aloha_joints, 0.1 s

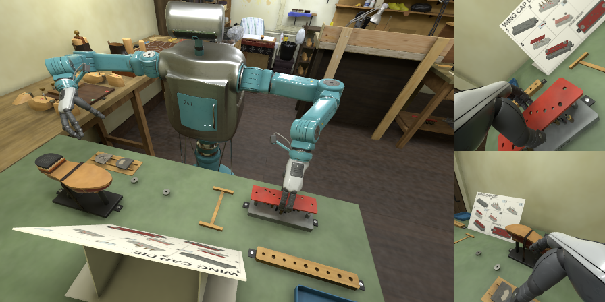R joints 89 80 -64 117 100 -55 42, 492 -264 1045, -5 57 -82, 100 9 0, 96, tips 15 -12 123, 21 106 124, 4 106 125. L joints 130 82 -121 107 74 -54 33, 526 438 944, 0 0 -100, -100 -4 0, 54, tips 15 -12 124, 24 -81 126, 6 -81 125. Torso joints 234. Base. Camera 953 332 1478, -73 -16 -66, -26 97 6
[2.277, 1.428, -2.113, 1.865, 1.294, -0.948, 0.578, 0.56, 0.015, -0.012, 0.124, 0.024, -0.081, 0.126, 0.006, -0.081, 0.125, 1.548, 1.404, -1.109, 2.036, 1.751, -0.959, 0.735, 1.00, 0.015, -0.012, 0.123, 0.021, 0.106, 0.124, 0.004, 0.106, 0.125, 0.234, 0.000, 0.000, 0.000]

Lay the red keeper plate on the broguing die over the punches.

[2.257, 1.440, -2.117, 1.842, 1.322, -0.912, 0.491, 0.40, 0.015, -0.022, 0.123, 0.024, -0.077, 0.125, 0.006, -0.077, 0.125, 1.548, 1.404, -1.109, 2.035, 1.751, -0.959, 0.734, 1.00, 0.015, -0.012, 0.123, 0.021, 0.106, 0.124, 0.004, 0.106, 0.125, 0.234, 0.000, 0.000, 0.000]
